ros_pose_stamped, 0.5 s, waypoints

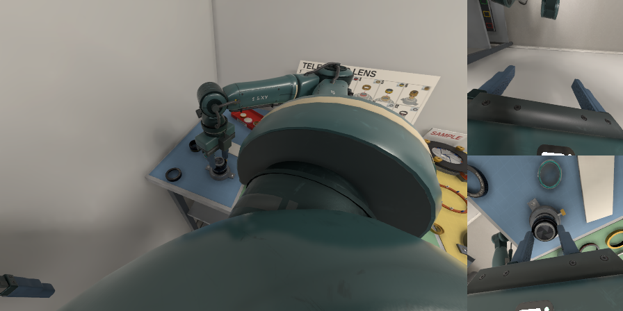R 292 -327 921, -1 -1 -100, -16 -99 1, 46. L 347 152 958, 1 1 -100, 0 100 1, 110. Base. Head -58 47. Camera 72 -67 1304, 36 -58 -73, -85 -53 0
right_pose: {position: {x: 0.2924, y: -0.3270, z: 0.9213}, orientation: {x: 0.997, y: -0.082, z: -0.003, w: 0.003}}
right_gripper: {position: 0.0458}
left_pose: {position: {x: 0.3471, y: 0.1524, z: 0.9583}, orientation: {x: 0.000, y: 1.000, z: 0.005, w: 0.003}}
left_gripper: {position: 0.1100}
base: {forward: 0.0000, left: 0.0000, turn_left: 0.000}
head: {pan: -1.008, tilt: 0.821}

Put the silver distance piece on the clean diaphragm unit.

right_pose: {position: {x: 0.2923, y: -0.3270, z: 0.9310}, orientation: {x: 0.997, y: -0.082, z: -0.003, w: 0.003}}
